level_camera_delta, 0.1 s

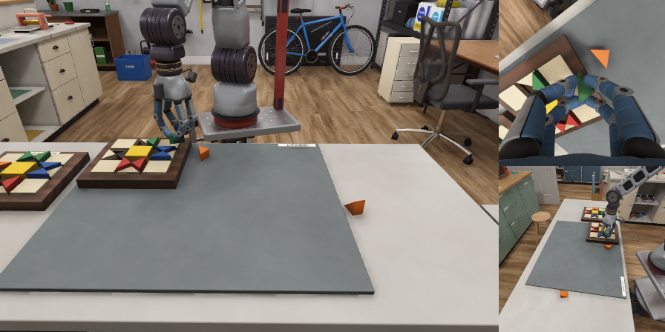R -186 348 776, 1 100 0, 87 -1 -49, 6, tips 18 -12 146, 18 10 146, -18 11 146, -18 -12 146. Camera 443, 0 50 86, 100 0 0

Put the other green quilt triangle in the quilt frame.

R440501519500471501494t500508497i500488495m500488495r500512495
